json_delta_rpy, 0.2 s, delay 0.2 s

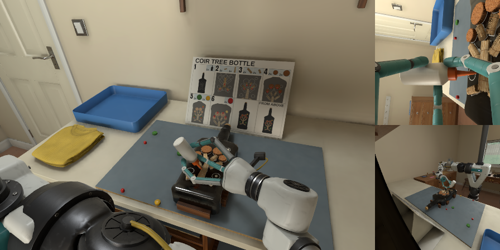R 427 -111 148, 34 93 -17, -38 -4 -93, 34, tips 0 -23 199, 16 9 199, -26 16 199. Camera 5 -362 576, 71 44 -55, 48 -87 -7

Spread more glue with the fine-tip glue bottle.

{"arm": {"position": {"x": -0.9, "y": 8.7, "z": 0.0}, "grip": 0.11}}
